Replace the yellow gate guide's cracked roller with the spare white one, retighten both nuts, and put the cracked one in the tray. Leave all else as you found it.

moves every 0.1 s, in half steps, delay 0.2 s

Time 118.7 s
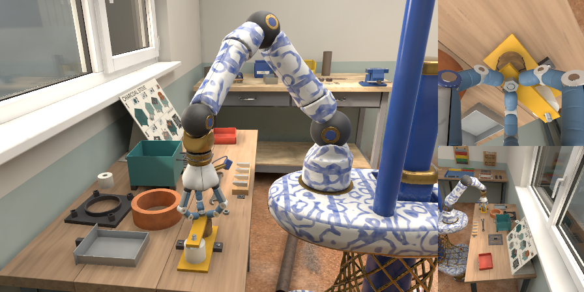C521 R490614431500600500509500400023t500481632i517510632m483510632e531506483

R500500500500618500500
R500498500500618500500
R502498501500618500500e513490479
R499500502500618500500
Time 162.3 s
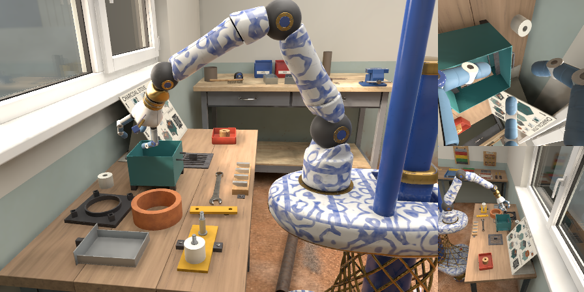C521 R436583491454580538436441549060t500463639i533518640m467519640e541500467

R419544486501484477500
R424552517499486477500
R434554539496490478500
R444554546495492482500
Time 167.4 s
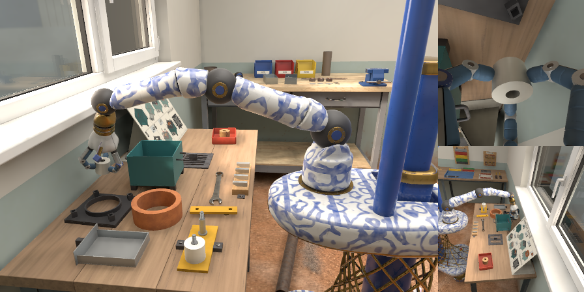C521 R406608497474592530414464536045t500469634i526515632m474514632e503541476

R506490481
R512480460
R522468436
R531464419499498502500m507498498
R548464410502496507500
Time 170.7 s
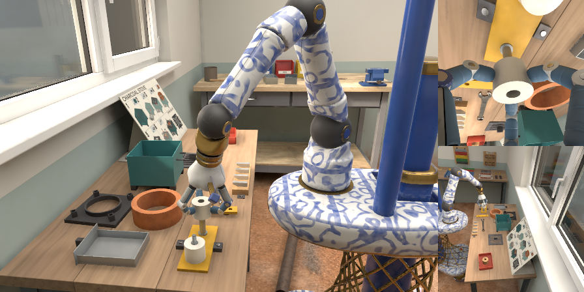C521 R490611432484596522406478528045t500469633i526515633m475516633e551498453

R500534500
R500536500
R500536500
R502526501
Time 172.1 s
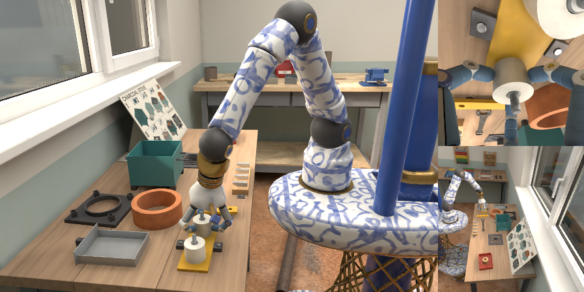C521 R490622431484596521406478528046t500469633i527516633m474516633e545502448

R499442502t500495503i505503506m495503505
R501432504498504499500t500496504i504502505m495502505
R504440516494520500500t500498504
R506456529489538503500
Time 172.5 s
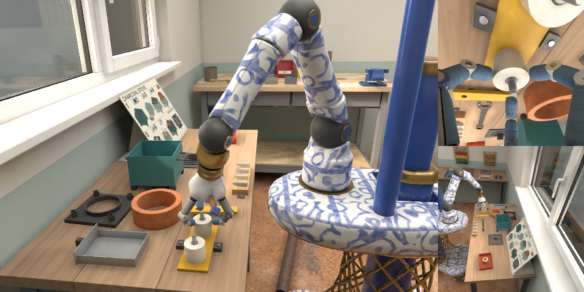C521 R490615431484596521406478528052t500466634i530518635m471517634e549499452

R509474545482558503500
R514490558479574502500
R515498567477588499500
R516504572478596497500t500499501
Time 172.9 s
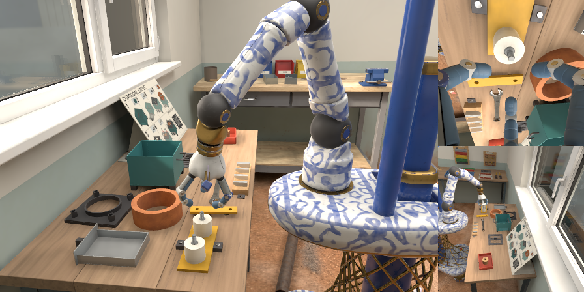C521 R492605438488598516421481559058t500464638i532519639m468519638e557494460

R516518572480596496500
R514534565483588495500
R510550549487566494500
R507558533493544496500
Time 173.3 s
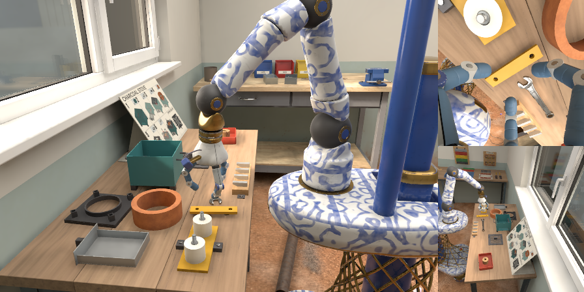C521 R495607451496600506470493595059t500463638i532519639m468519638e558493465

R505554518497522497500
R502540509500508500500
R501520502
R500506500500500500500
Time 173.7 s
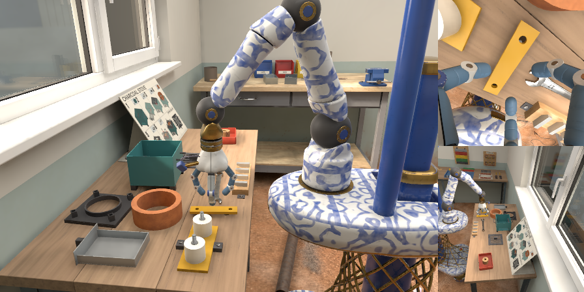C521 R497618459501600500506500600059t500463639i532519639m468519638e551495465

hold
hold
hold
hold
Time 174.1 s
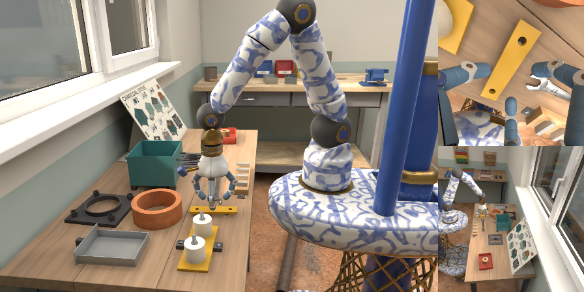C521 R497621459501600500507500600059t500463639i532519639m468519638e549496464

R501512498t500502499i498499500m502499500
R501526498500498500500t500504498i495497498m506497498
R499528498t500501499i499499500m501499500
R500524500499498502500t500502500i497498499m504498499
R500520500t500504499i494497498m505497498
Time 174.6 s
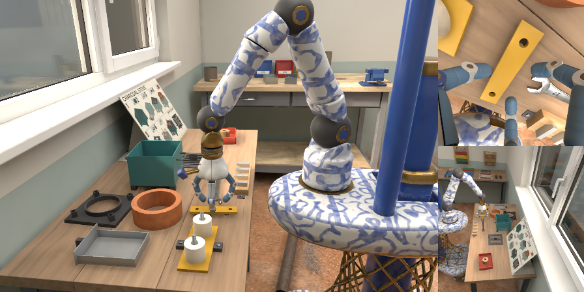C521 R497623459501600500506500600055t500465638i531518638m469518638e547497464

R500518500t500506498i492496497m507496497
Ri494496497m506496497
Rt500496500i505503500m495503500
R502500501t500494500i507504501m493504501
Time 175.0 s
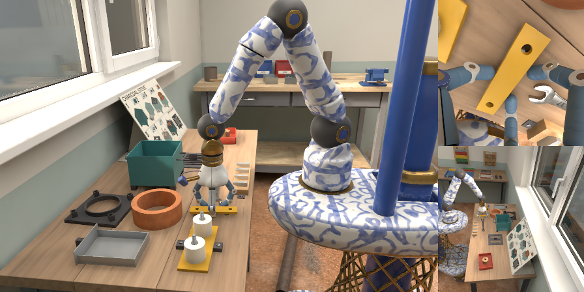C521 R497628459500600500505500600044t500469636i525515636m475515636e543499463

Rt500494500i508504501m492505501
Rt500500498i501500497m499500497
Rt500510497i494496497m507496497
R500502500t500514497i490494497m511493497
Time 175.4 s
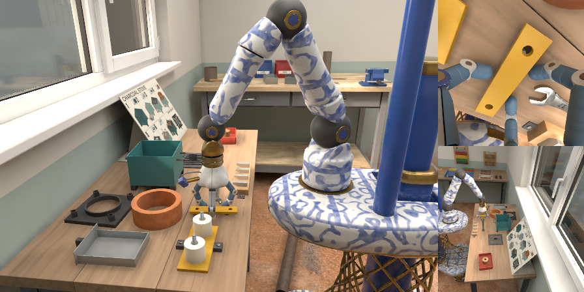C521 R497629459500600500505500600053t500465636i529517636m470517636e543499463

Rt500503499i498499500m502499500
R501502502i499499499m500499499
R501504502t500501497i497497497m503497497
R500504500501498498500t500504497i494496496m506496496
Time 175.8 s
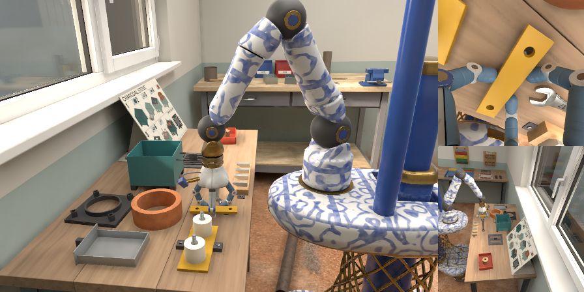C521 R497629459500600500505500600040t500472634i524515634m476515633e543499462

R500502500
R500502500t500509497i492495496m508495496
Rm506495497
Rt500509497i495495498m505495498
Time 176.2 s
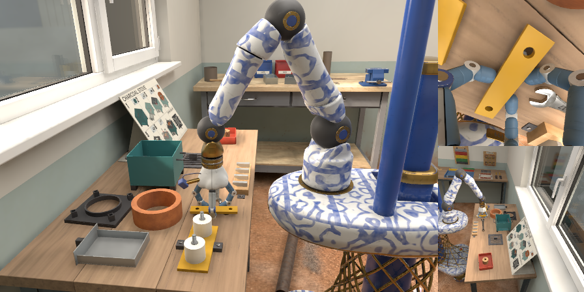C521 R497629459501600500504500600037t500471632i521514631m479513631e542500462

Ri497494498m503494498
R500496500
R500478500i498494498
R500456500500498500500
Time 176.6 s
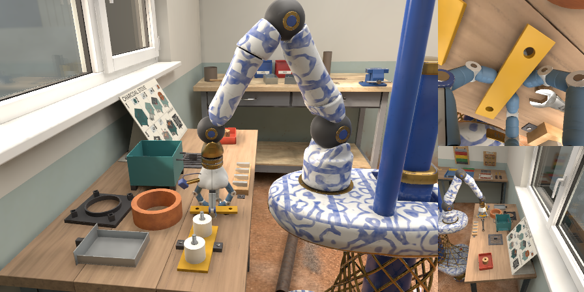C521 R497630459501600500504500600033t500472632i518513631m481513630e542500462

R501430498499496502500
R498414491500490500500
R492422472500470500500i498494498m502493498
R485442447500446500500
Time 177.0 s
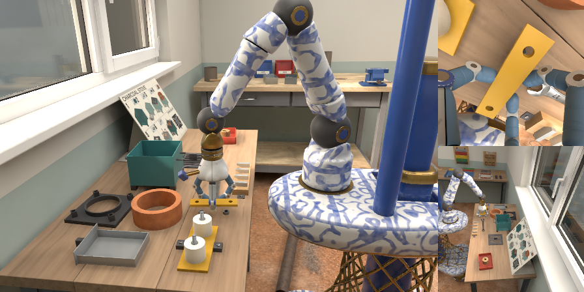C521 R497621459500600500503500600033t500472633i519513631m481513631e549496464

R478468422501418498500
R473486402501398498500i496495497m505495497
R472498393500390500500
R474500394498390499500
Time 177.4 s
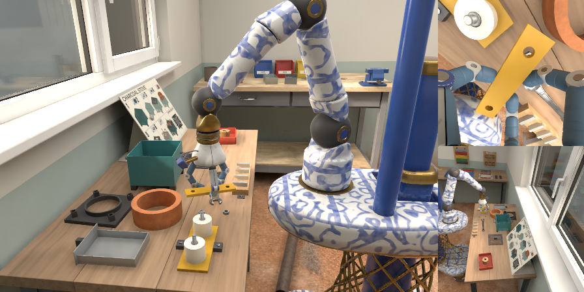C521 R494608446501600501456500590033t500472633i519513631m481513631e552495463

R476500407498402499500
R480502423498418499500
R487508448498444499500
R492516470498466499500
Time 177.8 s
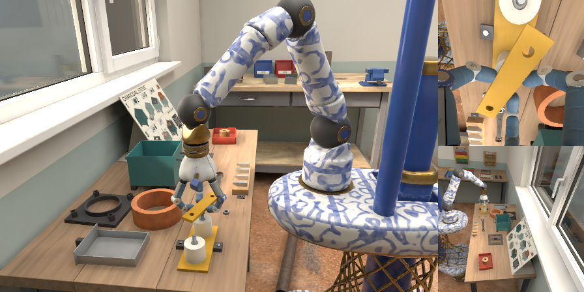C521 R489608427501600501409501542033t500472633i518513630m482513631e546499458

R495512488
R499502496498496501500
hold
hold
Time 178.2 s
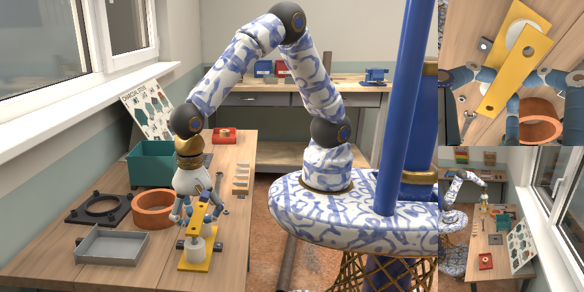C521 R486611419502600501401501514032t500472633i518513630m482513631e541502455

R499498502
hold
hold
R499498502
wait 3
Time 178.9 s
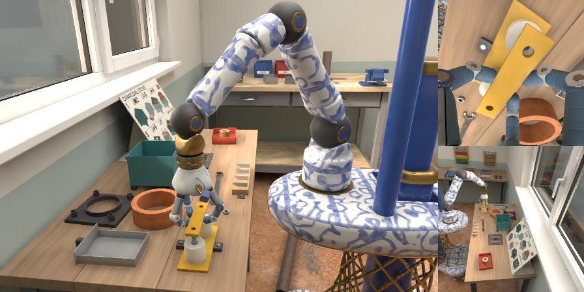C521 R486611419501600500401501514032t500472633i518513630m482513631e541502455

R502502501500500494500
R502508499501500490500
R502512499
R502512501501500496500m503494498
R502510501
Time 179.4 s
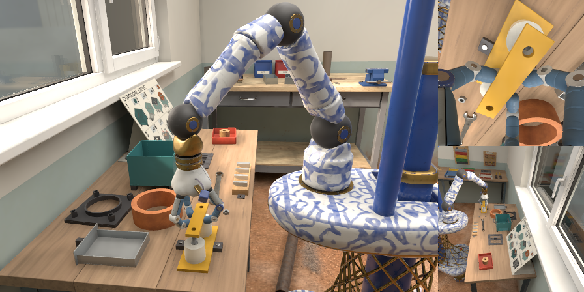C521 R487612419505600500401505514032t500472633i518513630m482513631e540503455

R500512500
R500512500
R500510500
R500510500
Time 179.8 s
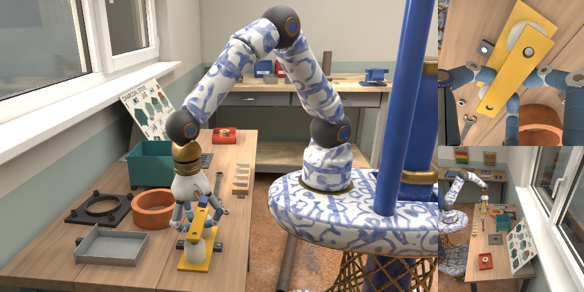C521 R487615419506600501401506514032t500472633i518513630m482513631e538504454

R500510500
hold
hold
R502498501
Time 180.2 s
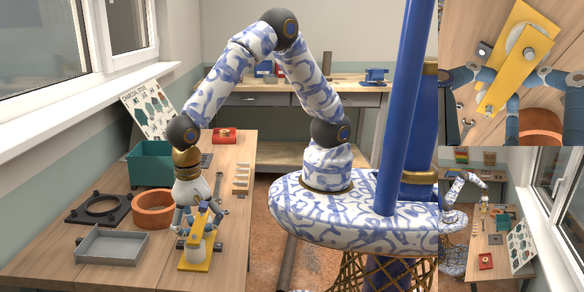C521 R487618419506600501401506514032t500472633i518513630m482513631e537505454

hold
hold
Ri497495498m503493497
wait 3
R502500499t500504498i499497499m501497498
Rt500501500i499500500m501500500
Rt500499500i501500500m499500500
R504496501t500498500i502500500m498500500
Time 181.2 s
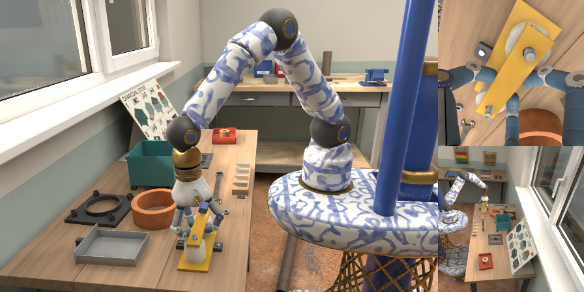C521 R487618419506600501401506514033t500472633i518513631m482513631e537505454

R502480501t500497500i503500500m498500500
R502460501t500497500i503500500m497500500
R503444505499492502500t500494502i509503503m490503503
R500442513498480501500t500496502i509503504m490503504
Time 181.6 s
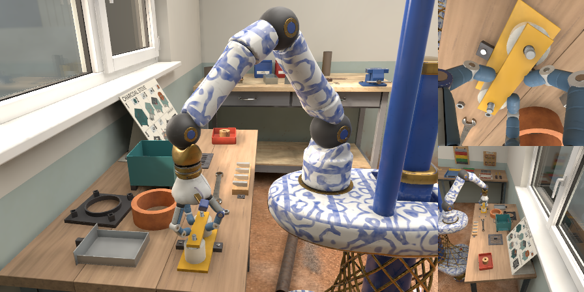C521 R487615419506600501401506514038t500469634i520515631m480515631e537504454

R501458525498456499500
R499478537498434501500
R500492548496414501500t500501500i501500501m499500501
R502496557496400501500
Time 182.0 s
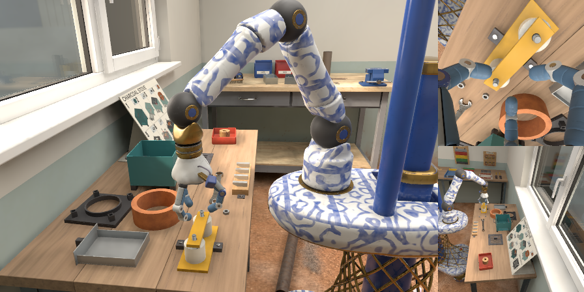C521 R488605424505600501402505483053t500465636i529517635m471518635e543500460

R500500561498392501500
R500500561497390503500
R500500561497390503500
R502500563498388501500
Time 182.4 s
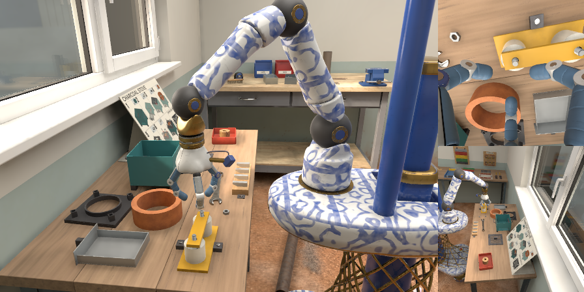C521 R488605434504600500433503426053t500466636i530517635m470517636e545498466

R502502563499388502500
R500508561499390502500
R502520557499398502500
R501536551499412502500
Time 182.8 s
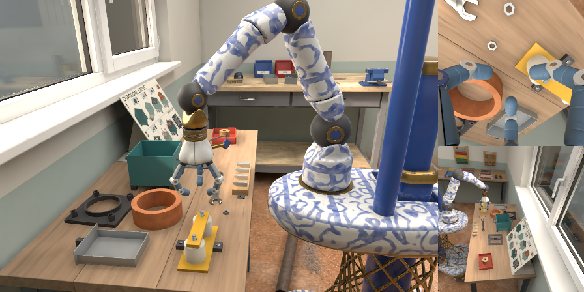C521 R488606449501600500518500402053t500466636i530517635m470517636e548496475

R500556535499436502500
R501568519502462501500
R500562508502484501500
R501544502
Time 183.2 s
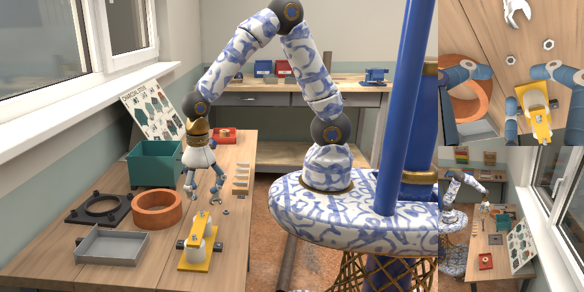C521 R488615457501600500560499420053t500466636i530517635m470517636e545497479

R502522501
R500508500500500500500
hold
hold
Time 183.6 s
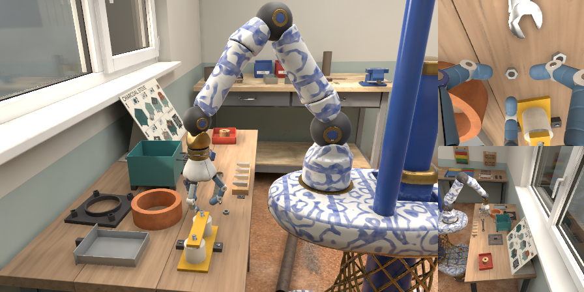C521 R488623457501600500564500423053t500466636i530517635m470517636e538501480

R501510498500494500500t500502498i498498497m502498497
R501524496500490500500t500509497i493496497m507496497
R501528496500490500500t500512497i490494497m510494497
R501526498499492502500i491495499m509495499
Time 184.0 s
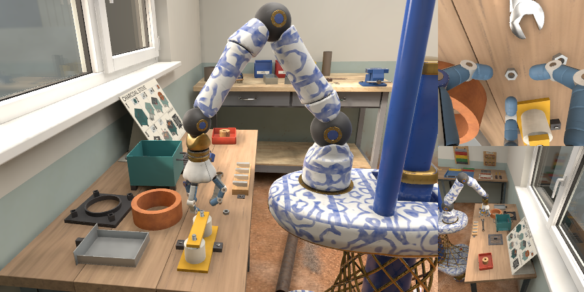C521 R488625457501600500567499426048t500469634i527516633m472516634e536502480

R500520500i495497500m505497500
R500514500t500503500i497498500m504498500
Rt500504499i499499498m502499498
Rt500500501i499499500m501499500
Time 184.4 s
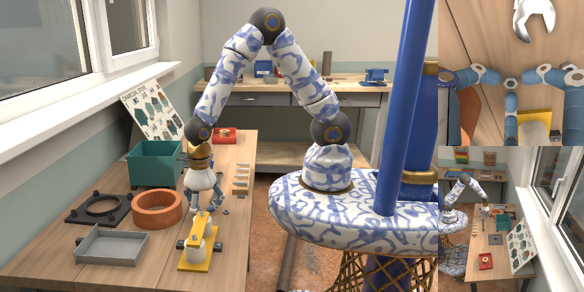C521 R488630457500600500569500428029t500478632i519511633m481511633e533504480

Rt500499500i497499499m503498499
Rt500501499i494497498m506497498
R500500500t500502500i499499500m502499500
Rt500504500i497498501m503498501
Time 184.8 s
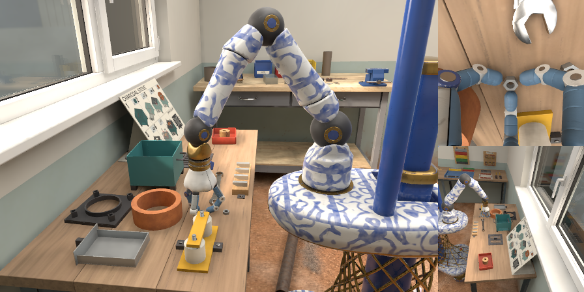C521 R488630457500600500569500428023t500479632i517510631m484509632e533504480

Rt500504501i498499502m502498502
Rt500504501i497498501m503498501
Rt500504500i496498500m504498500
Rt500499500i498499500m501500500
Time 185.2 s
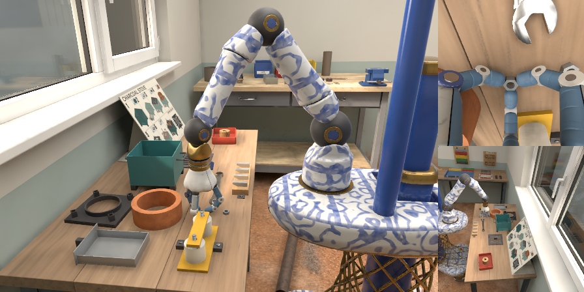C521 R488630457500600500569500428017t500483632i514508633m486508633e533504480

R500502500t500501499i497498498m503498498
R500502500500498500500t500503497i495497496m506497496
Rt500504497
R500494500
R502484501
R502478501m504497497
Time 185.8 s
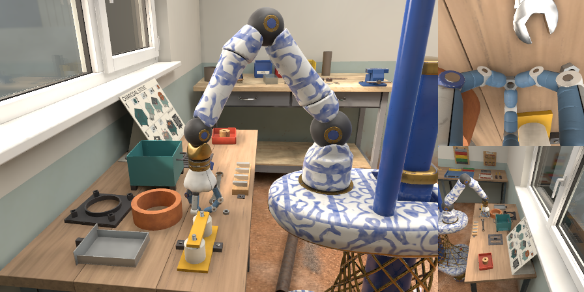C521 R488630457500600500570500429013t500485632i513507632m488507632e534504480

R500474500t500503499
R500458500
R499440498501498498500
R501426484501484498500
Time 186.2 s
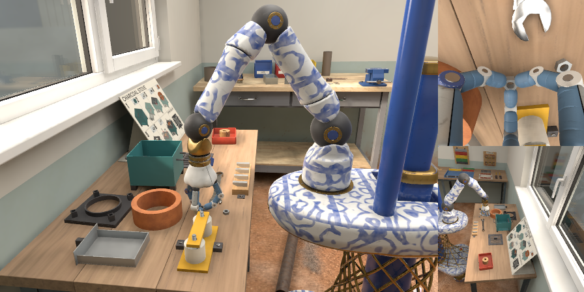C521 R488626457500600500570500429013t500485632i513507632m488506632e536502480

R502422465500466500500
R506440437500440500500
R508464412500420500500
R507486408501416498500
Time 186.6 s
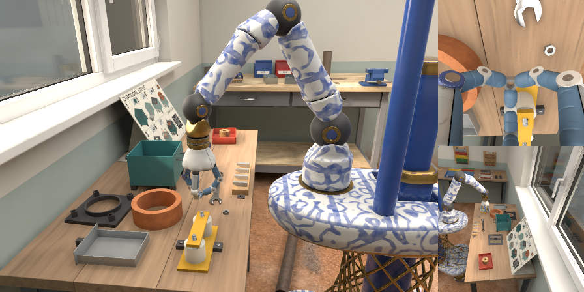C521 R489610452500600500581500442013t500485632i513507632m488506632e546497479

R506498418501424498500
R505508441498444499500
R502514465498468499500
R502510486498486499500
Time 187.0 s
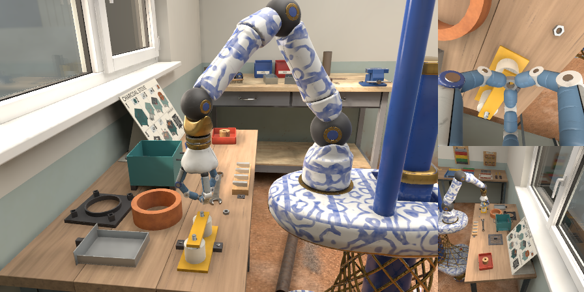C521 R490607435501600501600499491013t500485632i513507632m488506632e542498477

hold
hold
hold
R500510500t500504498i495497497m505497497
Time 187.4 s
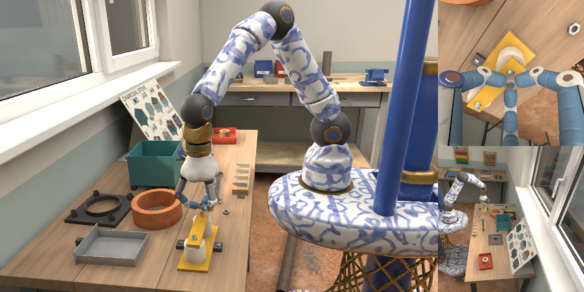C521 R490609431501600500600499506013t500485632i513507632m488506632e539500476

R500520500t500505497i494497496m506497496
R498520499
R500514500499500502500
R500510500
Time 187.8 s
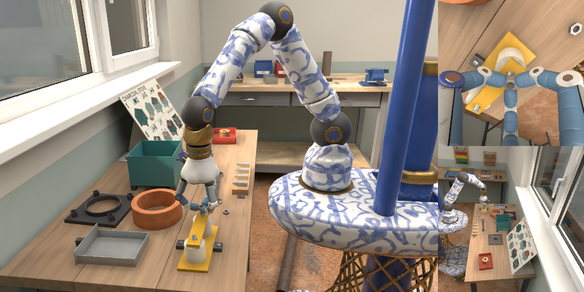C521 R491611431501600500600499506013t500485632i513507632m488506632e538501476

R499510502500502500500
R499506502500516500500
R500502500500536500500
R500502500500568500500
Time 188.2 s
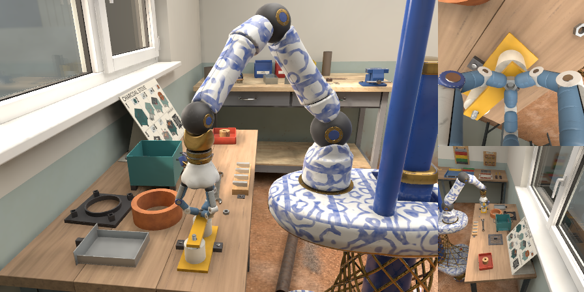C521 R490614431501600500600499506012t500485632i512507631m488507632e536502476

R499502502500598500500
R499502502500612500500
R499502502500616500500
R499502502500618500500
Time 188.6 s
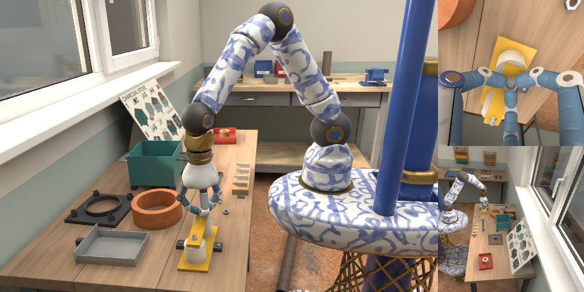C521 R490614430500600500587500451012t500485631i512507631m488507632e539500471

R502502501500618500500
R502502501500616500500
R501502502501616498500
R501502502501618498500
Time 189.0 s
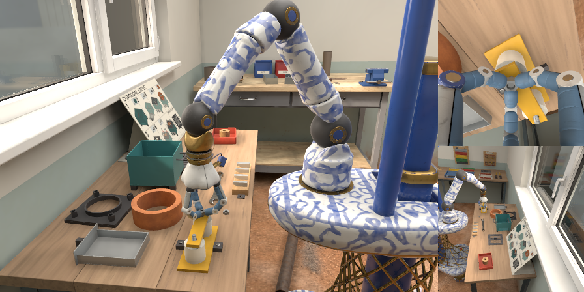C521 R490614430500600500531500405012t500486631i512507631m488507632e541499468

R502502501500618500500
R502502501500616500500
R502502501500616500500
R500502500500616500500
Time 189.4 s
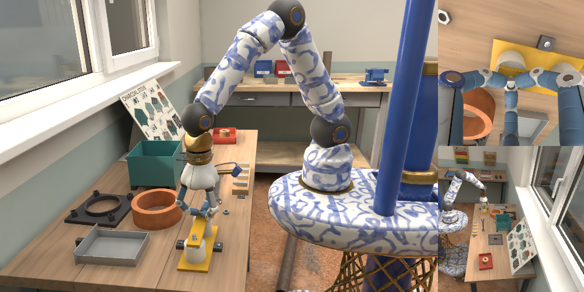C521 R490614431500600501449501414013t500486631i512507631m488507632e543499463

R502502501500618500500
R502502501500618500500t500503498m506495496
R500502500499616502500
R500502500499616502500
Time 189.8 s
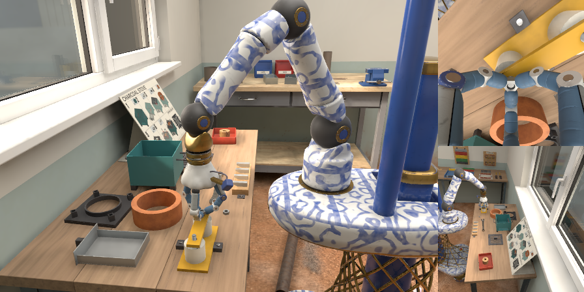C521 R490614431501600501400501492013t500486631i512507631m488507632e545499459

R502502501500618500500
R502502501500618500500
R500502500500616500500
R500502500500616500500
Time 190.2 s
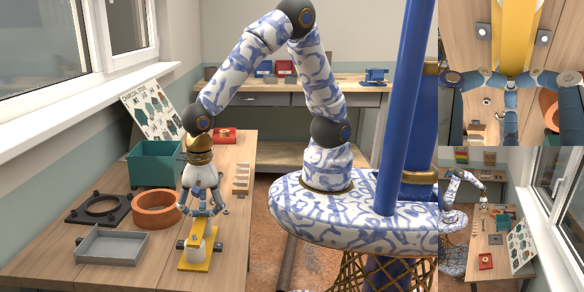C521 R490614431501600500428500570013t500485631i513507631m488506631e547499455

R500502500500616500500
R500502500499618502500
R500502500500610500500
R500502500500570500500
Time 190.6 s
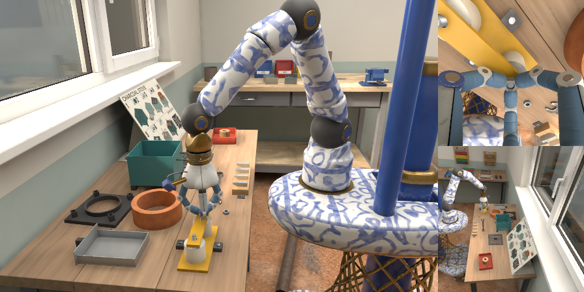C521 R490614431501600500505500600013t500485631i512507631m488506631e549499451

hold
R500500500500506500500
hold
R498502499500500500500
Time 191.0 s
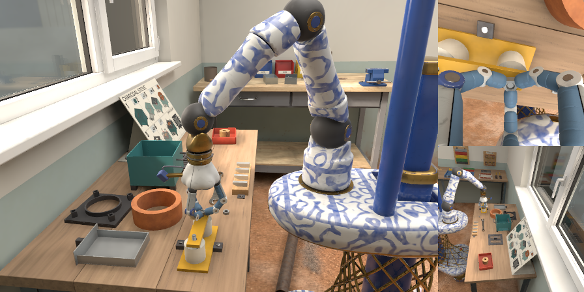C521 R490614431500600500544500590013t500485631i512507631m488506631e550499449

Rt500503499i496498498m504497497
Rt500501499i499499499m502499499
Rt500499500i501500500m499500500
Rt500498500i501501500m499500500
R500500500500492500500t500498500i502501500m499501500
R500500500500450500500t500497500i502501500m498501500
R500500500500408500500t500498500i502501500
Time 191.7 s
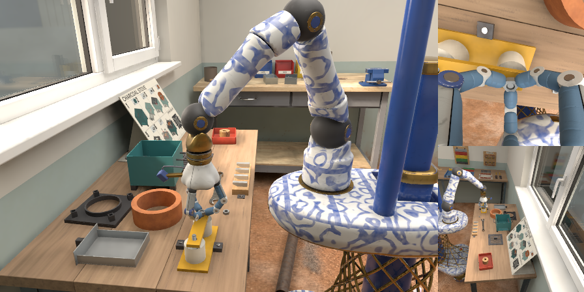C521 R490614431500600500545500589015t500484631i513507631m487507632e550500449

R499500502500386500500t500499500
R499498502500382500500
R500498500500382500500
R500500500500382500500m499501500
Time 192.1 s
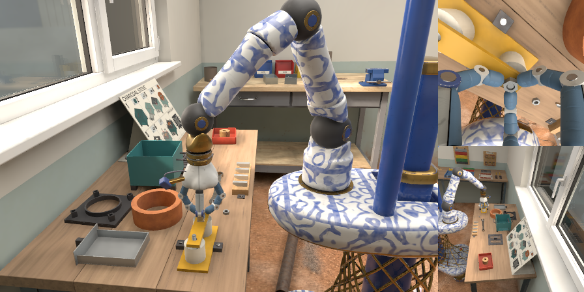C521 R490614431500600500490500600020t500481631i515509631m485508632e548499452

R500500500500382500500t500499501i501501501
R500498500500382500500m498502501
R500498500500382500500e494500513
R500500500501382498500
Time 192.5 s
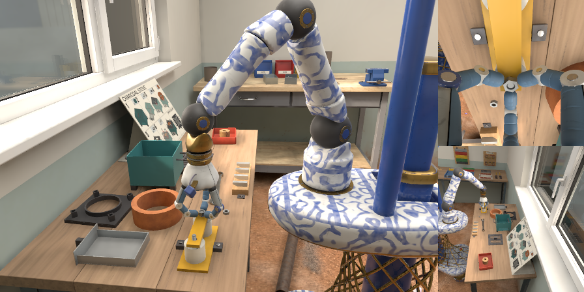C521 R490614431500600500418500557021t500481631i516509631m484508632e547499456

R500500500501382498500
R500498500500382500500
R500498500500382500500
R500500500500382500500
